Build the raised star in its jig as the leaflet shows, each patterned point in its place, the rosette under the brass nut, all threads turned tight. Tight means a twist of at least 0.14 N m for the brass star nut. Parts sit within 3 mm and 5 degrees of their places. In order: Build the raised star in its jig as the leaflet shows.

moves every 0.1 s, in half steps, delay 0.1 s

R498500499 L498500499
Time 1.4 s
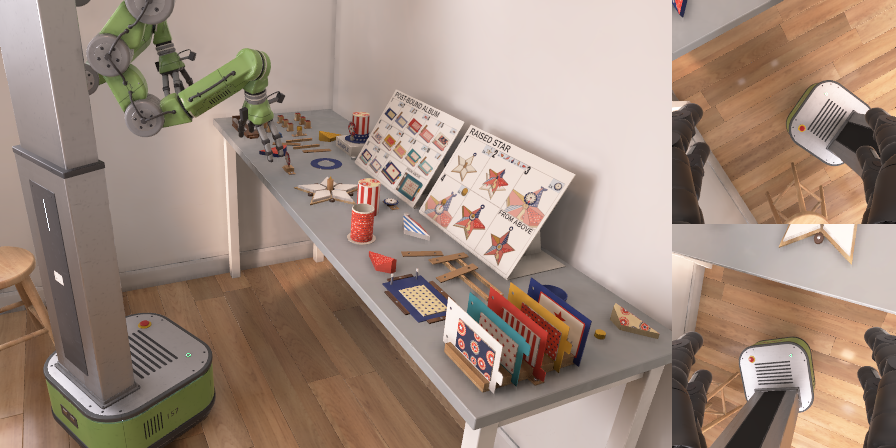C526 R450638663503595532565522428126t518426647i518574647m482574647r482426647e380610628 L378627734529595490489493401126t518574647i518426647m482426647r482574647e312603691

R504494501498500499500t500506500i500494500m500494500r500506500
R512486507497502497500t500512500i500489500m500489500r500511500e513492501
R539468522491506490500t500511500i500489500m500489500r500511500
R573448538481510482500t500509499i500490499m500490499r500510499
R602444551486514464500t500506500i500489500m500489500r500511500e569488521
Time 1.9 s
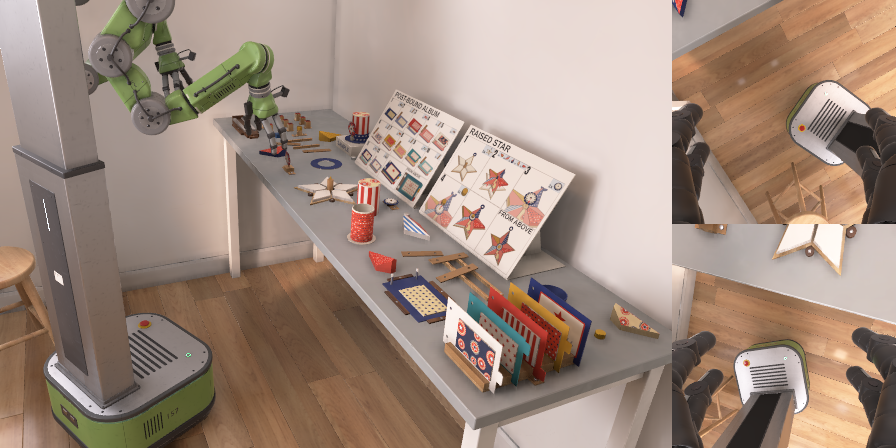C526 R456633666508596527564515425108t518438647i518562647m482562647r482438647e384609628 L378627734529595490489493401126t518574647i518426647m482426647r482574647e312603691

R620456560500520444500t500505500i500489500m500489500r500511500e540514518 Le500498500
R617472559512520442500t500505500i500488500m500488500r500512500
R601484549517518457500t500507500i500489500m500489500r500511500
R578492531516516476500t500508500i500489500m500489500r500511500
R554498517512514492500t500508500i500489500m500489500r500511500
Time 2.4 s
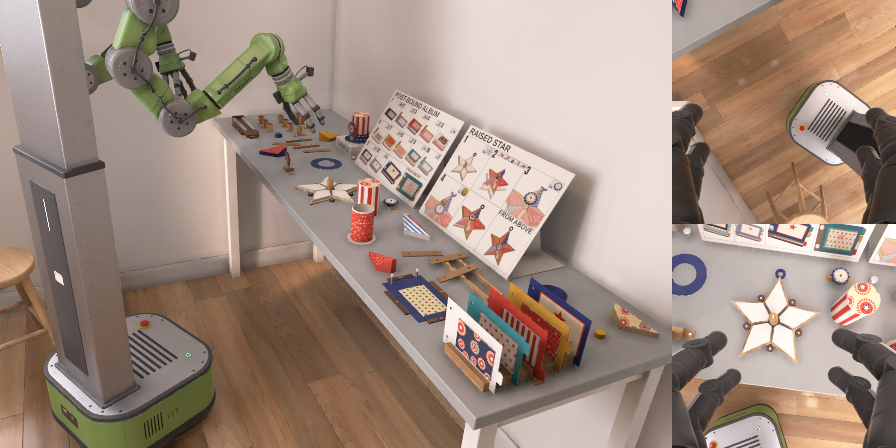C526 R486625680547585524553495415082t518448647i518545647m482545647r482455647e398612634 L378627734529595490489493401126t518574647i518426647m482426647r482574647e312603691

R527498502510514502500t500508500i500495500m500495500r500505500
R502500490509514506500t500509500i500495500m500495500r500505500
R481498482507512505500t500509500
R468498479504510500500t500502500i500493499m500493499r500507499
R471500482t500511498i500480496m500480496r500520496
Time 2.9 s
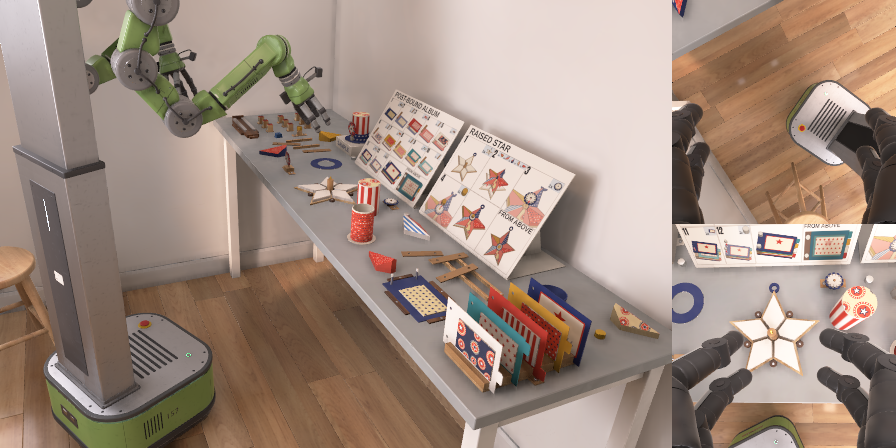C526 R489625679548584525542503409060t518461647i518536647m482536647r482464647e401612635 L379627734529595490489493401126t518574647i518426647m482426647r482574647e312603691

R481500488501504498500t500502500i500498500m500498500r500502500
R491500494501502498500t500502500i500506501m500506501r500494501
hold
hold
hold
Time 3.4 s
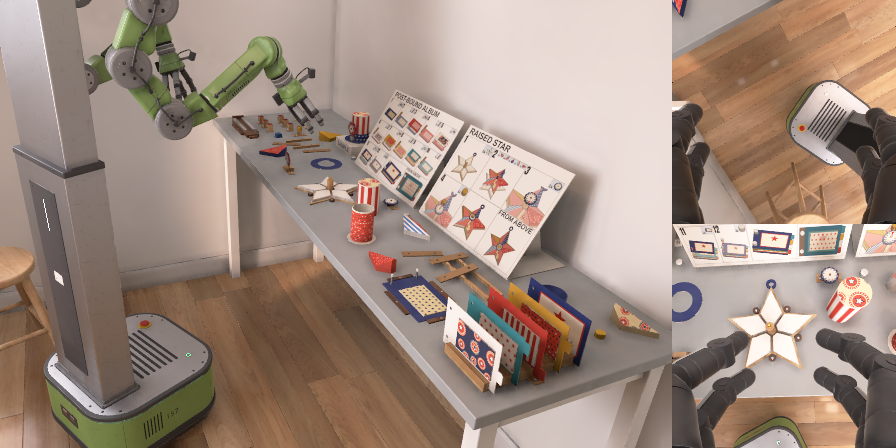C526 R486625677550583524540503408054t518465646i518535647m482535647r482465647e396613633 L378627734529595490489493401126t518574647i518426647m482426647r482574647e312603691

hold
hold
hold
R496496499
hold
hold
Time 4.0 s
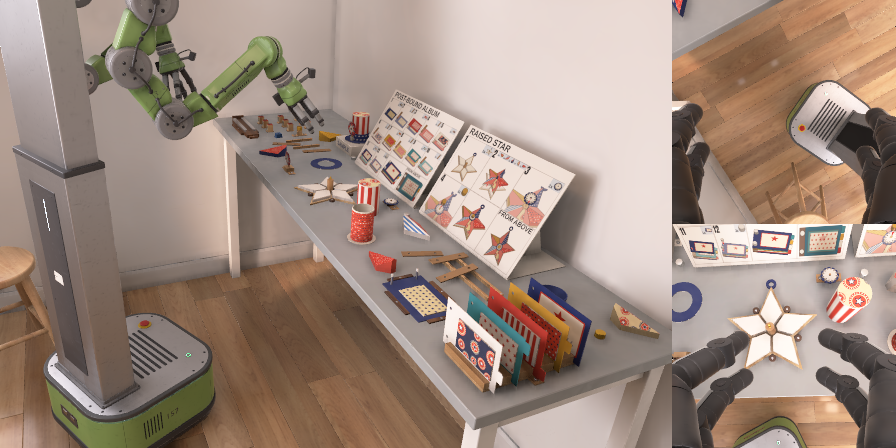C526 R486625677550583524540503408056t518465646i518536647m482536647r482464647e396613633 L378627734529595490489493401126t518574647i518426647m482426647r482574647e312603691

Re499498497 Le500502500
R497504497 L498502499
R497514497e501516498 L498514499e500518500
R498530499e502534501 L498532499e500534500
R498544499e504550501 L499546497e502548501
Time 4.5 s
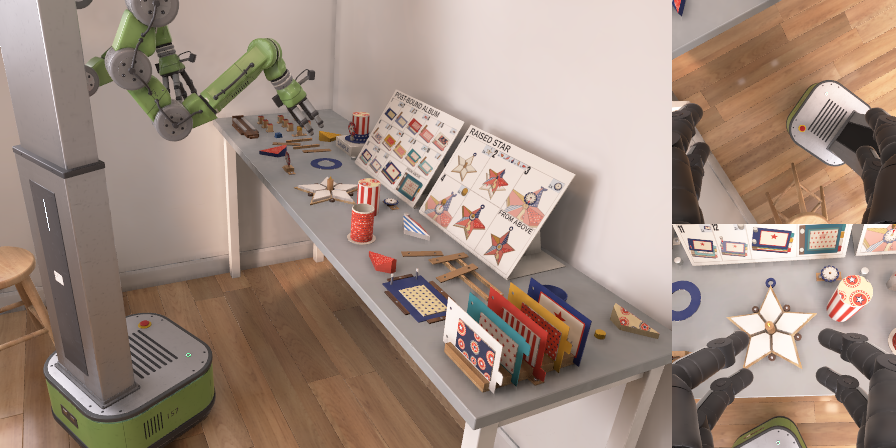C526 R486627677550583524540503408056t518465646i518536647m482536647r482464647e395614633 L378630734529595490489493401126t518574647i518426647m482426647r482574647e312604691

R498554499e500552500 L500554500e500554500
R498558499e496552499 L500558500e498556499
R498554499e496548499 L498554499e498552499
R498546499e500546500 L497546497e498548499
R498544499e502546501 L496542499e500546500
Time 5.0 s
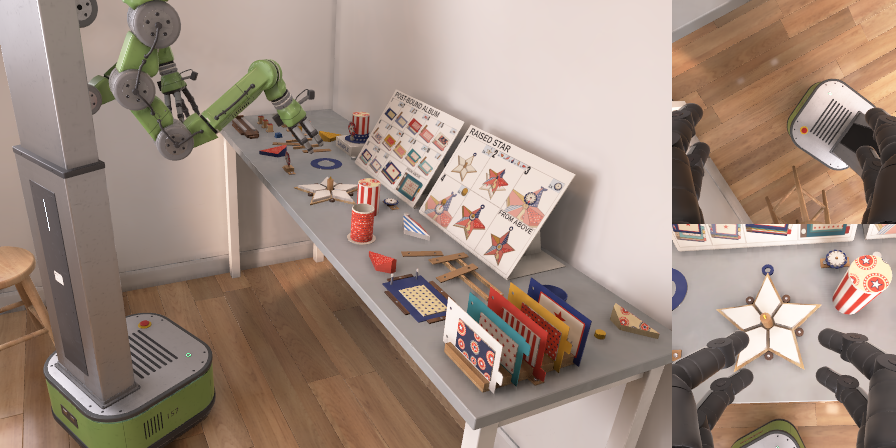C526 R486642677550583524540503408056t518465646i518536647m482536647r482464647e395627632 L379644734529595490489493401126t518574647i518426647m482426647r482574647e312618691

R498542499e502546501 L498544499e500546500
R498538499e504544501 L498538499e502542501
R498526499e506536502 L499526497e502530501
hold
L498502499
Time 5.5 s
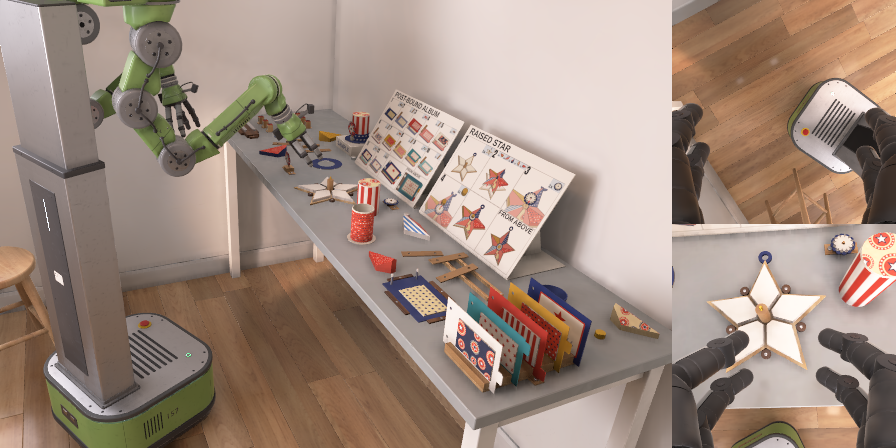C526 R486651677550583524540503408056t518465646i518536647m482536647r482464647e395639633 L379653734529595490489493401126t518574647i518426647m482426647r482574647e312629691

hold
hold
hold
R500492500500502500500
R504484501502504501500
R513472505506508502500
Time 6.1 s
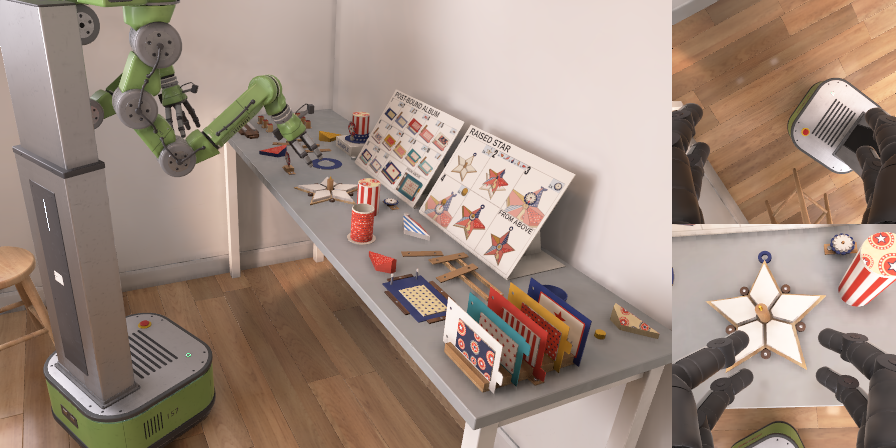C526 R486650677550583524539503408056t518465646i518536647m482536647r482464647e397639633 L378653734529595490489493401126t518574647i518426647m482426647r482574647e312629691

R522462509509512504500
R525466512510514502500
R523478511510514502500
R517488507506510502500
R507496503504506501500
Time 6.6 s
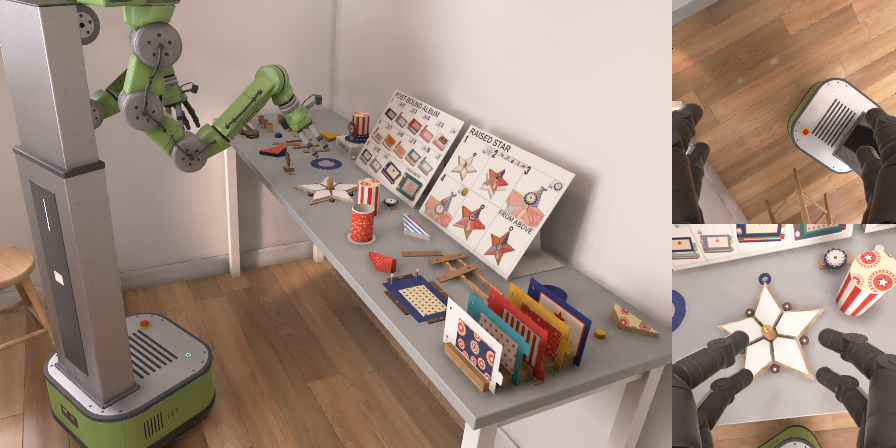C526 R492643680551582525530510405056t518465646i518536647m482536647r482464647e404637637 L379654734529595490489493401126t518574647i518426647m482426647r482574647e312629691

R502498501
hold
hold
hold
B502499498
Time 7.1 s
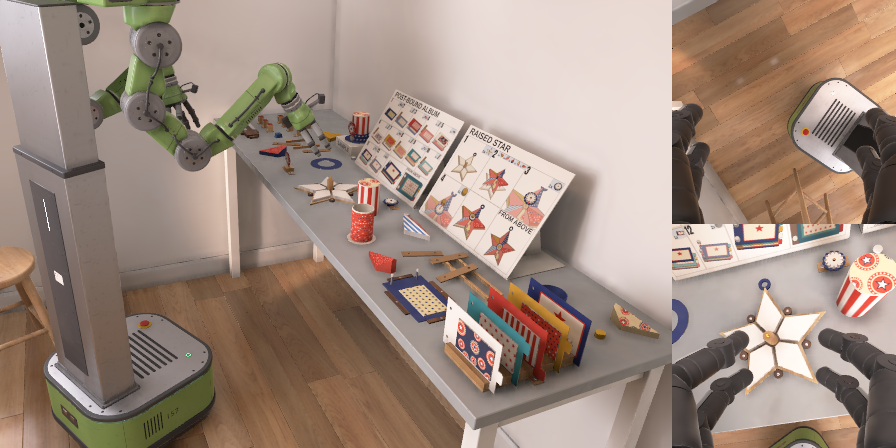C526 R493643680551582525527512405056t518465646i518536647m482536647r482464647e405637637 L378653734529595490489493401126t518574647i518426647m482426647r482574647e312629691

B508497494
B517495487
B527492480
B535489474
B542486468
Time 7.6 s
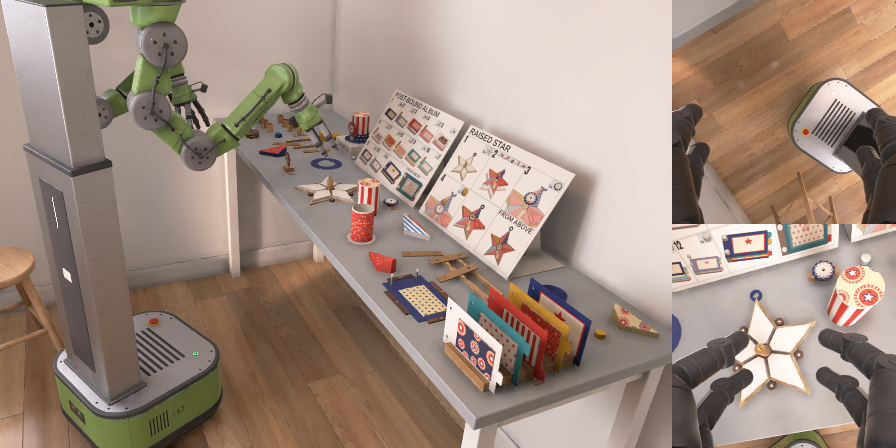C526 R501642677553582523523512403056t518465646i518536647m482536647r482464647e410637639 L389653736529595489485493401126t518574647i518426647m482426647r482574647e319629696

B548483463
B553481459
B557480457
B559480455
B560479454
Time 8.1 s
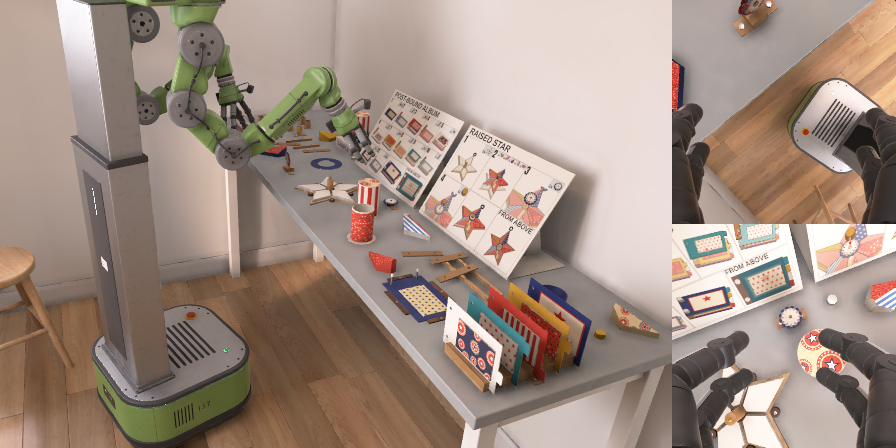C526 R530643668555582515509512401056t518465646i518536647m482536647r482464647e433637642 L427653742527595485471493405126t518574647i518426647m482426647r482574647e351629712

B559479455
B558480456
B554482459
B549483462
B542485467
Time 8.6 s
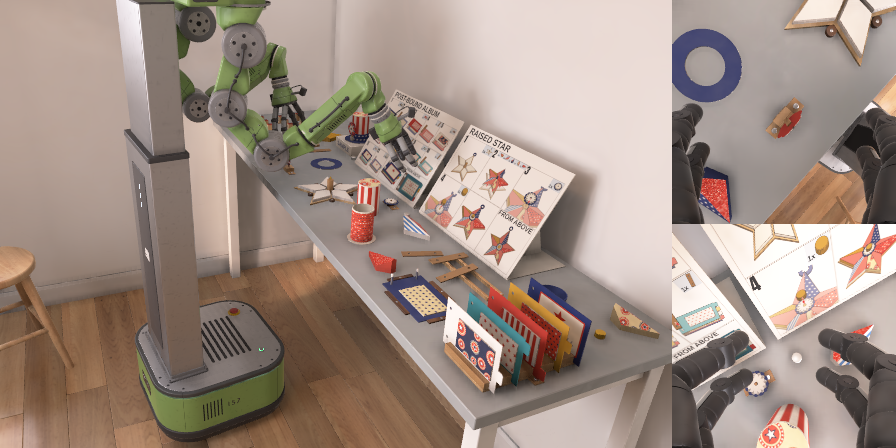C526 R562643651556582505491512401056t518465646i518536647m482536647r482464647e464637642 L474654742523595480455493411126t518574647i518426647m482426647r482574647e396629726

B536488473
B528491479
B519494486
B509497492
hold
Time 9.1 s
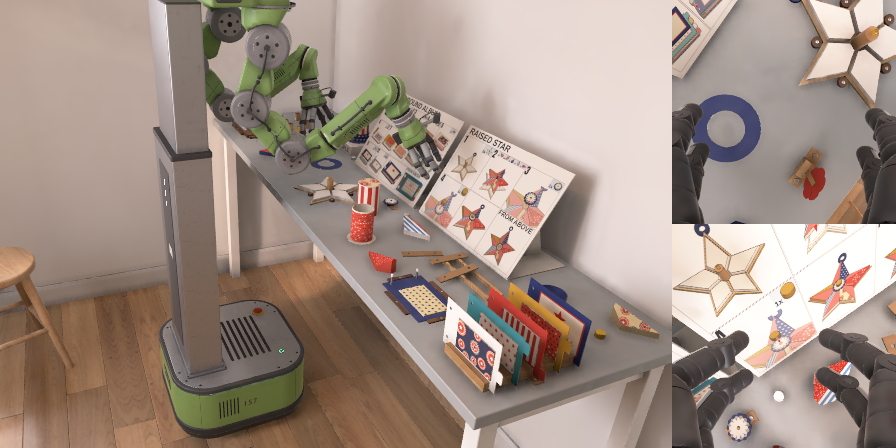C526 R573643643557582501484512402056t518465646i518536647m482536647r482464647e474637641 L492654739522595479449493415126t518574647i518426647m482426647r482574647e412629728

hold
hold
hold
hold
hold
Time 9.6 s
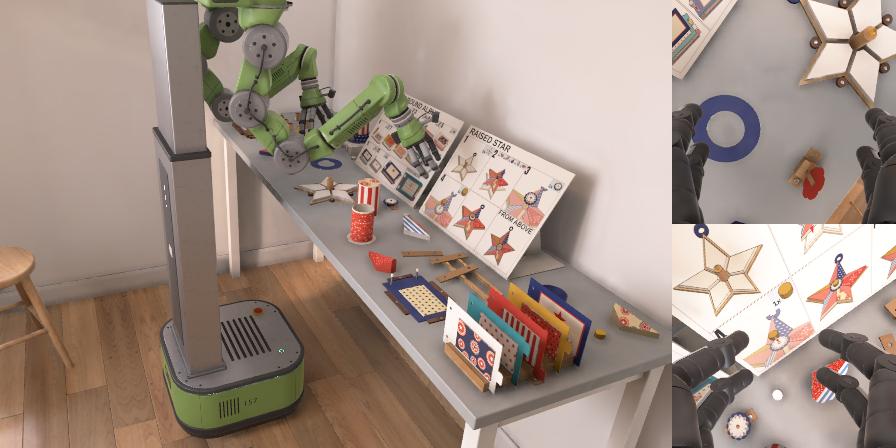C526 R573643642557582501484512402056t518465646i518536647m482536647r482464647e475637641 L492653739522595479448493415126t518574647i518426647m482426647r482574647e414629729

hold
hold
L496498500t500499500i500501500m500501500r500499500
L504490504504504498500t500494500i500506500m500506500r500494500
L515480511510510495500t500488500i500512500m500512500r500488500
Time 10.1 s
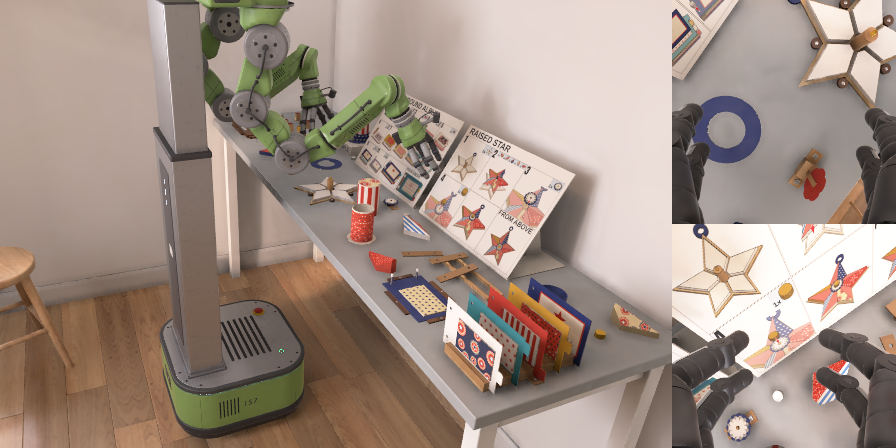C526 R573643642557582501484512402056t518465646i518536647m482536647r482464647e475637641 L492653739522595479448493415126t518573647i518427647m482427647r482573647e414629729

L538456532523522487500t500489500i500512500m500512500r500488500
L559432555541538476500t500491500i500511500m500511500r500489500
L577420586558556468500t500494500i500511500m500511500r500489500
L585426611572570470500t500495500i500511500m500511500r500489500
L576450632579576475500t500495500i500511500m500511500r500489500e543498521
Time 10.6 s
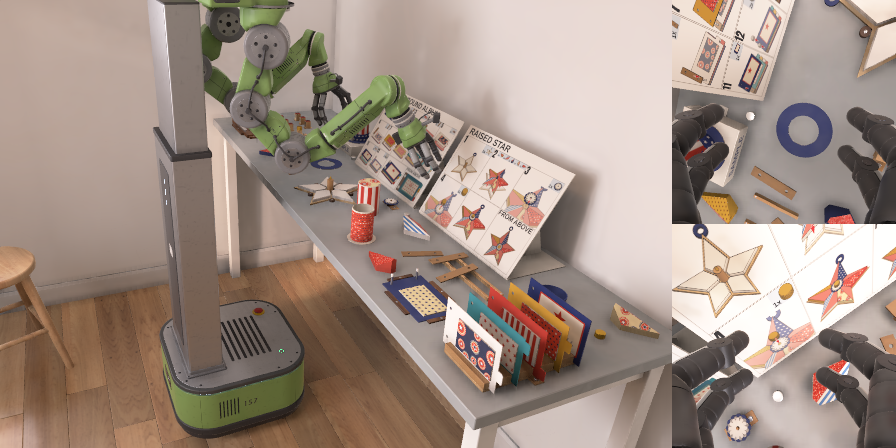C526 R573643642557582501484512402056t518465646i518536647m482536647r482464647e475637641 L509637758539592506422536450094t518557647i518447647m482447647r482553647e426624733

L561474645579576485500t500493500i500511500m500511500r500489500e527504522
L539490652574574500500t500492500i500511500m500511500r500489500
L521496657571574514500t500491500i500511500m500511500r500489500
L499500658560574530500t500491500i500505500m500505500r500495500
L481500653549574545500t500491500i500504500m500504500r500496500
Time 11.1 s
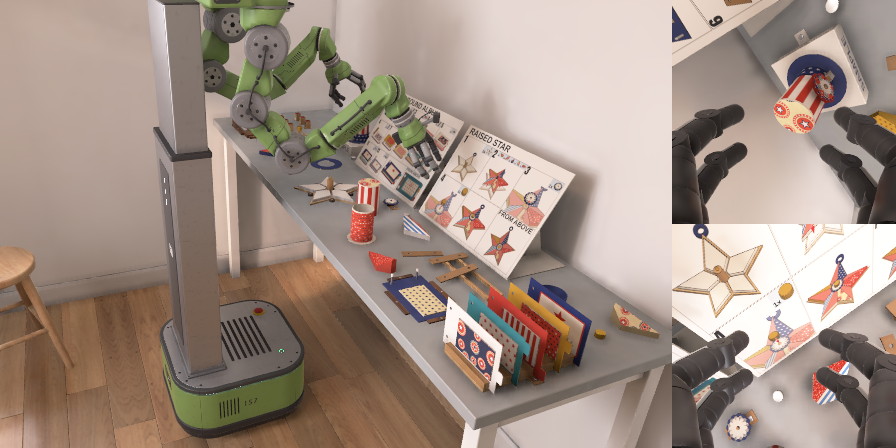C526 R573643642557582501484512402056t518465646i518536647m482536647r482464647e475637641 L519634794548583528414540530069t518546647i518461647m482461647r482539647e433624740

L466498640527572554500t500492500
L457500625506568562500t500499499i500507499m500507499r500493499
L452510605490562561500t500490498i500520496m500520496r500480496
L451528587477556555500t500498500i500503500m500503500r500497500
L458552563475544546500i500494501m500494501r500506501
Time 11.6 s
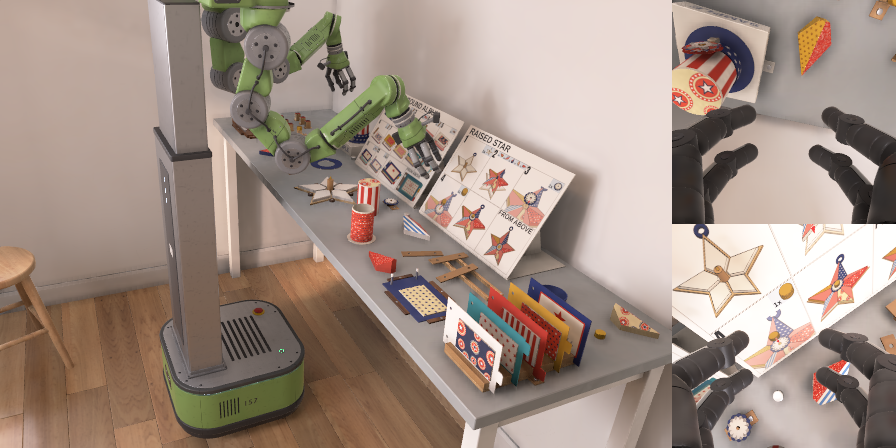C526 R573643643557582501484512402056t518465646i518536647m482536647r482464647e475637641 L508637829513599510446499584043t518534646i518475645m482475645r482525645e451599768

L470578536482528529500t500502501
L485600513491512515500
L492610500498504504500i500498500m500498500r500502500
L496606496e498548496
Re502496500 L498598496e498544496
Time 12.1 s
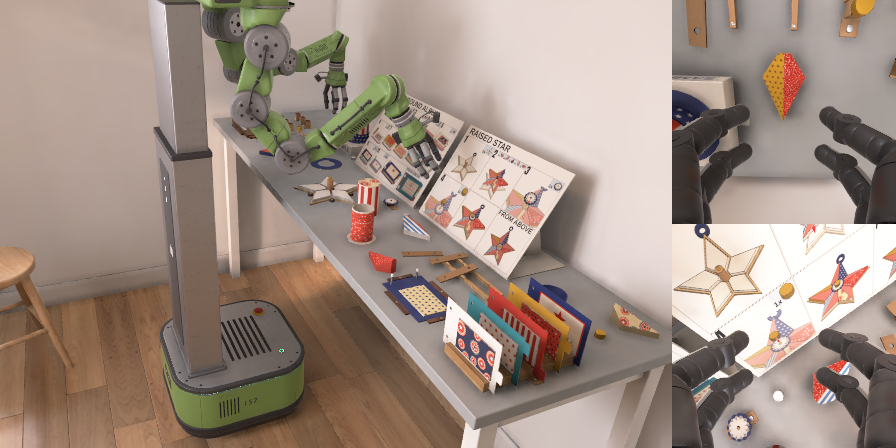C526 R573643643557582501484512402056t518465646i518536647m482536647r482464647e475637641 L504662834499600499459500591056t518536647i518464647m482464647r482536647e454602775

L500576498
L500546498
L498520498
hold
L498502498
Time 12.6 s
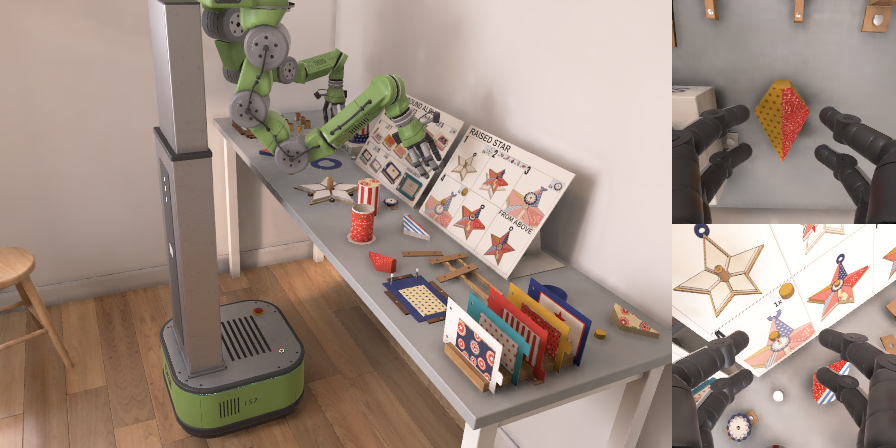C526 R573643643557582501484512402056t518465646i518536647m482536647r482464647e475637641 L504674834500600500458500591056t518536647i518464647m482464647r482536647e454607775

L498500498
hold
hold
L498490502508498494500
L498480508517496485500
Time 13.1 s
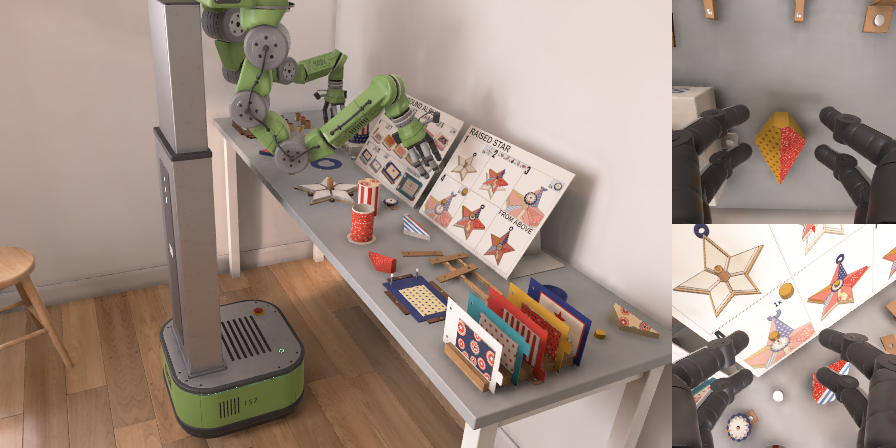C526 R573643643557582501484512402056t518465646i518536647m482536647r482464647e475637641 L504674834501600501458500591056t518536647i518464647m482464647r482536647e454608775

L499462518529490474500
L496446528538486466500
L484450529530480470500
L467466524517474479500
L448486503515472481500
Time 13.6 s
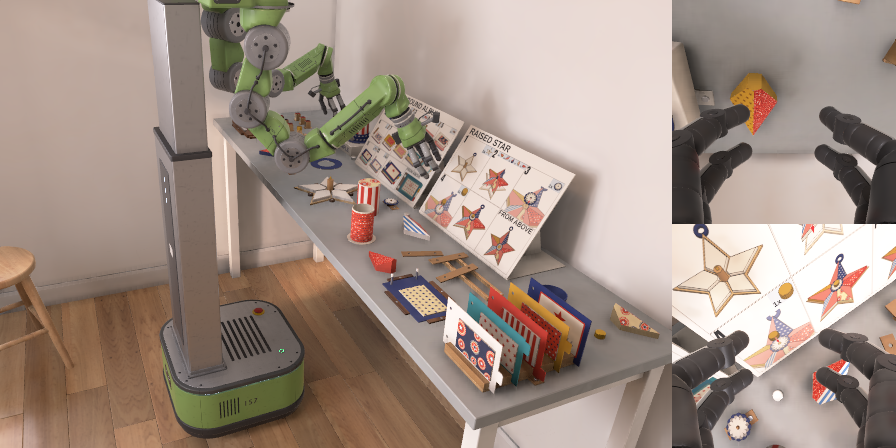C526 R572643642557582501484512402056t518465646i518536647m482536647r482464647e475637641 L502663841521594527445489583056t518536647i518464647m482464647r482536647e444617765

L433498478519474477500
L427502456521478477500
L433498450521484479500
L454498461515490485500
L477502477508496492500
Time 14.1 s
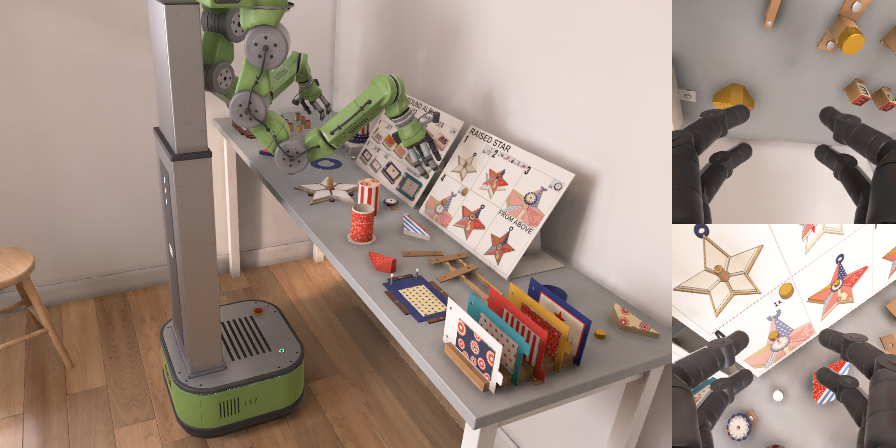C526 R572643642557582501484512402056t518465646i518536647m482536647r482464647e475637641 L486661834531583547428489569056t518536647i518464647m482464647r482536647e427629745

L494504492
hold
hold
hold
hold
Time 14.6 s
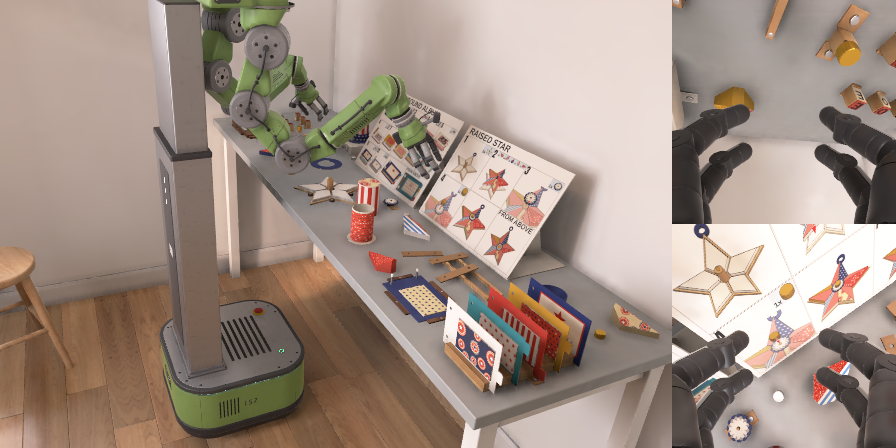C526 R573643643557582501484512402056t518465646i518536647m482536647r482464647e475637641 L485662833533581548427489568056t518536647i518464647m482464647r482536647e423630740

L496498498
B500503500
B500513499
B499527499
B499540499
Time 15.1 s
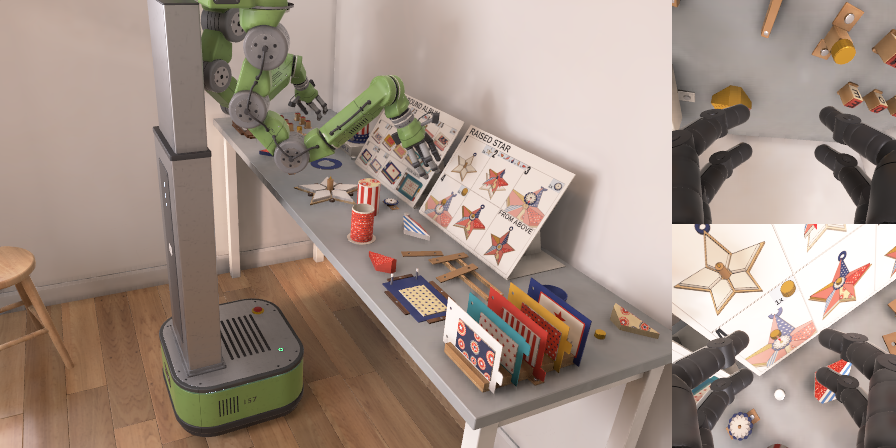C526 R572644644557582501484513402056t518465646i518536647m482536647r482464647e474637642 L484661834532581549427488568056t518536647i518464647m482464647r482536647e422630742

B499550498
B499556498
B498556498
B498552498
B499544498
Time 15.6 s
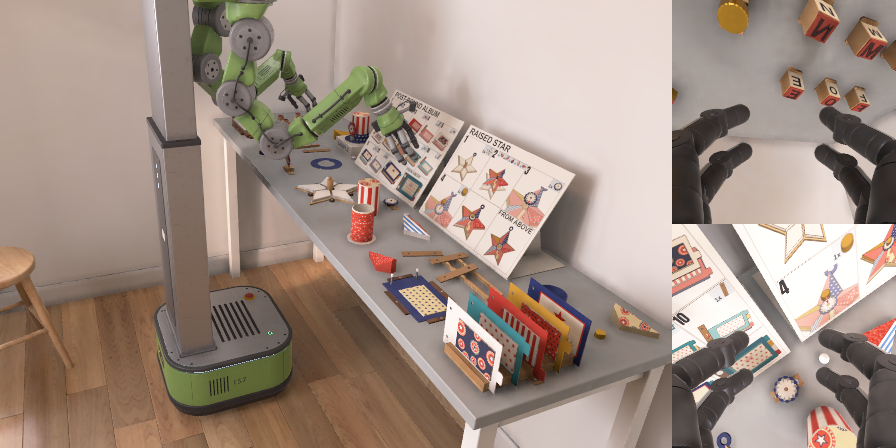C526 R558643670557582500484512402056t518465646i518536647m482536647r482464647e462637665 L472662860533581548428489568056t518536647i518464647m482464647r482536647e411630765

B499534499
B499520499
hold
R501502492
hold
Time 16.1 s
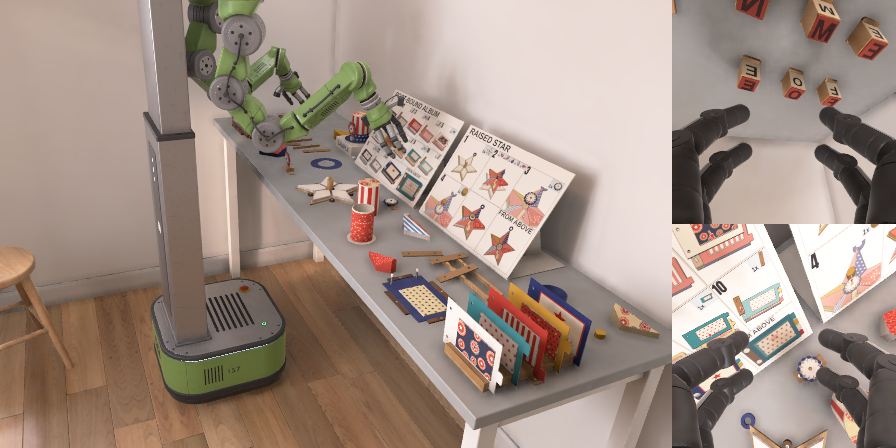C526 R553643679557582500483512402056t518465646i518536647m482536647r482464647e455637678 L467662870533581548428489569056t518536647i518464647m482464647r482536647e405630778

L500498498500498500500
hold
hold
hold
hold
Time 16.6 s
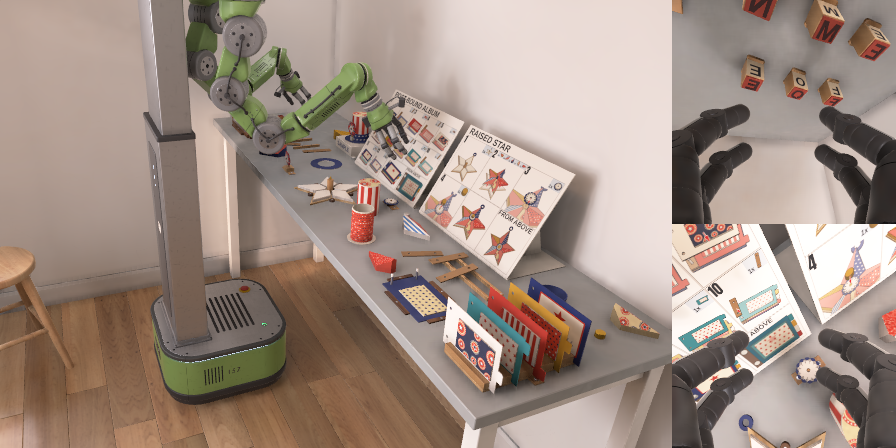C526 R553643679557582500483512402056t518465646i518536647m482536647r482464647e455637678 L467662870533581548428489568056t518536647i518464647m482464647r482536647e405630778

hold
L506498500500500502500
L518498503496502502500
L551498508490506507500
L583498510487512511500
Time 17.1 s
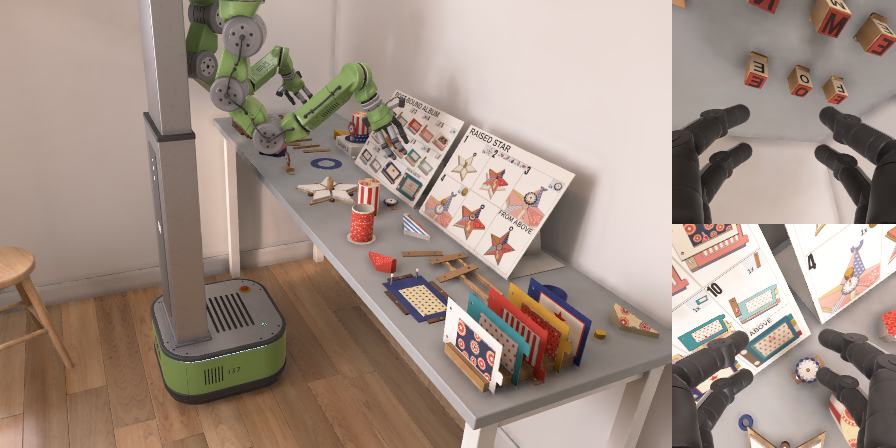C526 R553643679557582500483512402056t518465646i518536647m482536647r482464647e455637678 L470662870532583546428489569056t518536647i518464647m482464647r482536647e406630780

L614498498490518507500
L631498481496520498500
L631496452498522494500
L619496429496524496500
L600508409489524511500
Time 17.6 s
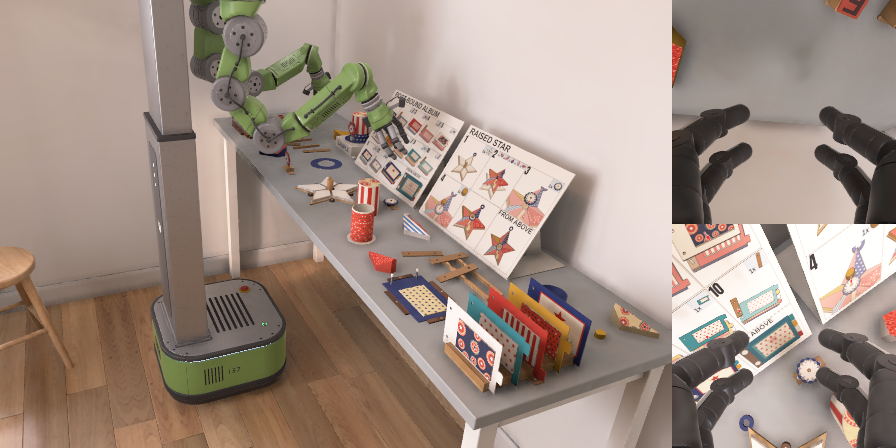C526 R553643679557582500483512402056t518465646i518536647m482536647r482464647e455637678 L502662865536586535441492581056t518536647i518464647m482464647r482536647e423625792

L579520398480522526500
L556538408469518542500
L535550425462514553500
L518540449467508544500
L506524471478504528500
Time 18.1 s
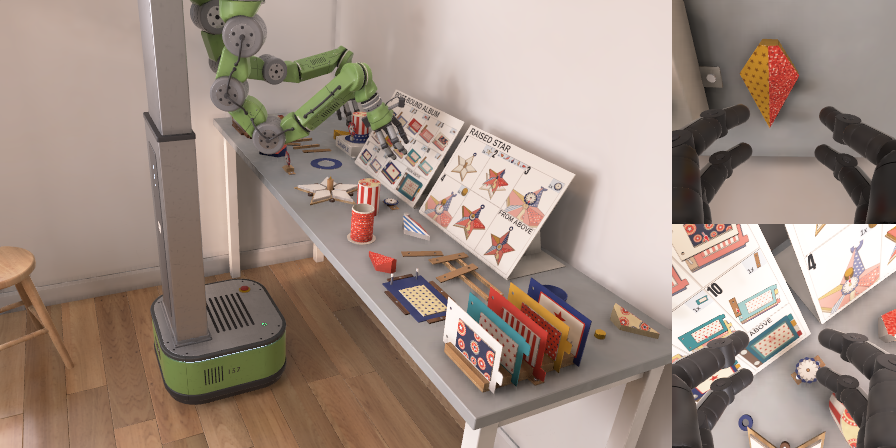C526 R554643679557582500483512402056t518465646i518536647m482536647r482464647e455637678 L519672841506600505457498590056t518536647i518464647m482464647r482536647e448610798

L499510486489502513500
L496500494
hold
L496496500500500500500
hold
